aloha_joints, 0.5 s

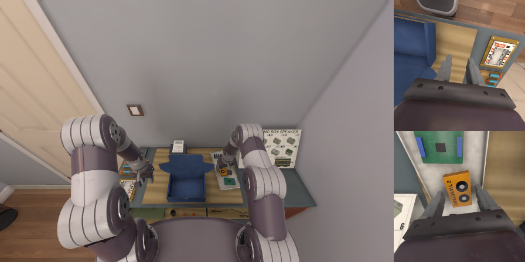R joints -1 55 16 90 4 15 -15, 490 -180 41, 7 2 -100, -21 98 0, 73. L joints 15 14 32 115 -1 20 -15, 345 267 172, -2 0 -100, 1 100 0, 36. Torso joints 797. Base. Camera 25 1 856, 72 0 -70, 0 -100 0
[0.266, 0.238, 0.559, 2.009, -0.009, 0.350, -0.264, 0.38, -0.013, 0.966, 0.271, 1.575, 0.063, 0.256, -0.261, 0.78, 0.797, 0.000, 0.000, 0.000]

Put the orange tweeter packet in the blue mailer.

[0.266, 0.239, 0.559, 2.007, -0.009, 0.351, -0.264, 0.38, -0.012, 0.999, 0.279, 1.552, 0.065, 0.234, -0.264, 0.74, 0.796, 0.000, 0.000, 0.000]
